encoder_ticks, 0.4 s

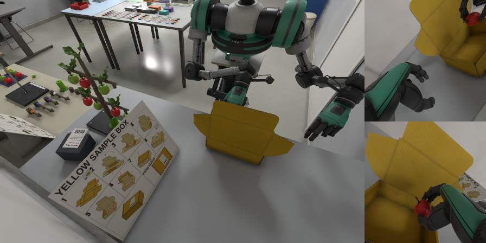R joints 41 -2 -63 105 160 97 -114, 466 118 924, 32 6 -95, 94 -11 31, 35, tips 15 26 124, 24 77 125, 6 74 125, -10 42 56, -22 42 51. L joints -2 31 38 118 65 -83 -31, 424 415 927, 20 -8 -98, -91 37 -21, 47, tips 15 -16 124, 24 -78 125, 6 -78 125, -9 -40 66, -21 -39 60. Torso joints 252. Base. Camera 1004 174 1497, -57 -34 -75, -45 89 -6
2514,2025,1333,3239,3867,3149,749,35,15,26,124,24,77,125,6,74,125,-10,42,56,-22,42,51,2021,2404,2481,3389,2790,1106,1700,47,15,-16,124,24,-78,125,6,-78,125,-9,-40,66,-21,-39,60,252,0,0,2048

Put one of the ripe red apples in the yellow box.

2522,1884,1350,3022,3904,3081,659,21,20,66,105,22,54,119,5,52,116,-10,43,56,-21,41,52,2022,2404,2480,3389,2789,1106,1701,47,15,-16,124,24,-78,125,6,-78,125,-9,-40,66,-21,-39,60,252,0,0,2048
